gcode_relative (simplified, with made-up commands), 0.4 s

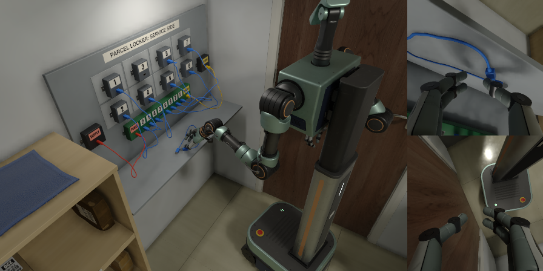R 100 -257 780, -25 -4 -97, 14 99 -8, 27, tips 0 -23 145, 12 22 147, -12 21 146. L 559 290 856, 68 21 -70, -52 81 -27, 27, tips 0 23 145, 12 -22 147, -12 -21 146. Base. Camera -401 1007 1849, 59 -51 -62, -69 -72 -5

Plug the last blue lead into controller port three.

T1 G91 G1 X0.0 Y0.0 Z0.0 A0.0 B0.0 C0.0 S26.6
T2 G91 G1 X-10.4 Y37.1 Z-0.6 A0.0 B0.0 C3.2 S27.1
M100 (base) -5.4 -9.3 -2.7
